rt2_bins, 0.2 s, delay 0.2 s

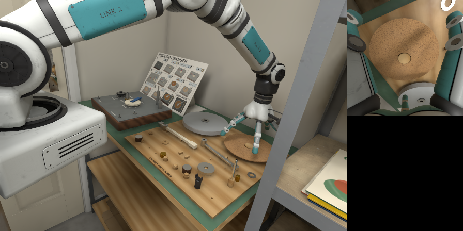R 630 -366 66, 0 1 -100, 5 100 1, 158, tips 0 -114 129, 108 -35 132, 66 92 132, -67 93 131, -109 -36 132. Base. Camera -111 -416 436, 81 43 -41, 50 -86 8

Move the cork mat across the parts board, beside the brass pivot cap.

0 128 128 126 128 128 128 0 128 128 128 128 128 128 128 128 128 128 128 128 128 128 128 128 128 128
